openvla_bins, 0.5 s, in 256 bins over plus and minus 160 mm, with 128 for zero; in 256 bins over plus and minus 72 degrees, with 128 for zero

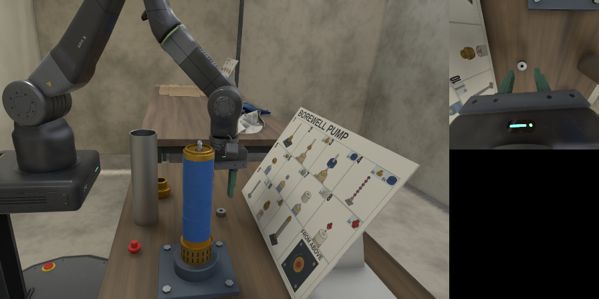R -11 108 720, -6 94 34, -96 4 -28, 42. Base. Camera 1129, 6 -94 -33

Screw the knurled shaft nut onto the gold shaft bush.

129 138 132 128 128 128 97 128 128 128
